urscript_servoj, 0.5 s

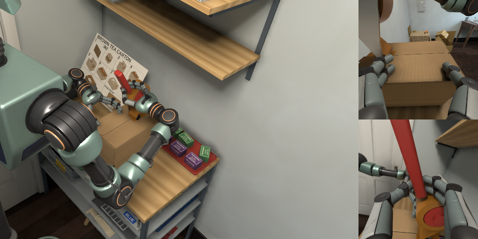R joints 11 12 100 98 -79 4, 510 -67 382, 17 99 0, 94 -16 30, 16, tips 0 -15 144, 12 16 145, -12 20 146. L joints 18 -1 71 72 -96 -8, 488 5 204, -12 -95 -28, -98 16 -10, 101, tips 0 60 145, 12 -58 146, -12 -58 147. Torso joints 911. Base. Camera -311 -688 1178, 68 31 -67, 53 -83 16
servoj([0.1976, 0.2105, 1.7394, 1.7176, -1.3774, 0.0665]) # right
rq_move(223) # right
set_thumb([0.000, -0.015, 0.144]) # right
set_index([0.012, 0.016, 0.145]) # right
set_middle([-0.012, 0.020, 0.146]) # right
servoj([0.3180, -0.0255, 1.2412, 1.2574, -1.6836, -0.1482]) # left
rq_move(52) # left
set_thumb([0.000, 0.060, 0.145]) # left
set_index([0.012, -0.058, 0.146]) # left
set_middle([-0.012, -0.058, 0.147]) # left
set_torso([0.911])
set_base([0.000, 0.000, 0.0000])

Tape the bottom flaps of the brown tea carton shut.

servoj([-0.1411, 0.2675, 2.1177, 1.7352, -1.2726, 0.1250]) # right
rq_move(253) # right
set_thumb([0.000, 0.012, 0.130]) # right
set_index([0.012, -0.005, 0.136]) # right
set_middle([-0.012, -0.010, 0.133]) # right
servoj([0.3247, -0.0264, 1.2066, 1.2446, -1.6723, -0.1846]) # left
rq_move(53) # left
set_thumb([0.000, 0.059, 0.146]) # left
set_torso([0.910])
set_base([0.000, 0.000, -0.0002])
